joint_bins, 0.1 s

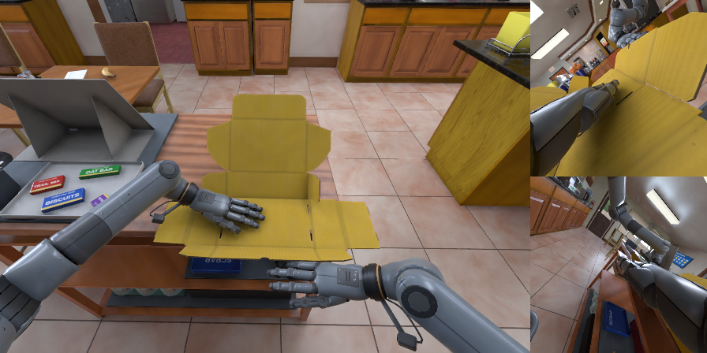R joints -22 54 -17 142 78 -49 -48, 317 -101 832, 7 35 -93, 22 91 35, 29, tips 58 103 74, 34 144 95, 6 153 101, -21 139 103. L joints 30 45 -35 92 104 -71 -71, 512 104 810, -5 -30 -95, 12 94 -31, 28, tips 58 -103 74, 33 -143 97, 6 -154 101, -22 -144 97. Torso joints 641. Base. Head 0 45. Camera 129 0 1398, 71 0 -71, 0 -100 0

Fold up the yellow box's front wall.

133 129 130 128 129 125 132 77 128 128 128 128 128 128 128 128 128 128 129 127 128 128 128 128 128 128 128 35 128 128 128 128 128 128 128 128 128 128 128 128 128 128 128 128 128 128
